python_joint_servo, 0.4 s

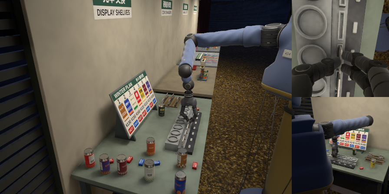R joints 78 63 -103 118 -71 -12 4, 551 -375 89, -7 5 -100, -76 65 8, 0, tips 0 -10 174, 15 11 177, -15 11 177. Torso joints 905. Base. Camera 1285 725 797, -32 -87 -38, -94 35 -1
arm.servo_j([1.356, 1.103, -1.802, 2.064, -1.245, -0.203, 0.066])
arm.gripper.move(0.000)
arm.move_thumb(0.000, -0.010, 0.174)
arm.move_index(0.015, 0.011, 0.177)
arm.move_middle(-0.015, 0.011, 0.177)
torso.move(0.905)
base.move(0.000, 0.000, 0.000)

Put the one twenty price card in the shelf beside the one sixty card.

arm.servo_j([1.346, 1.100, -1.804, 2.058, -1.237, -0.210, 0.060])
arm.move_thumb(0.000, 0.009, 0.164)
arm.move_index(0.015, -0.005, 0.170)
arm.move_middle(-0.015, -0.006, 0.169)
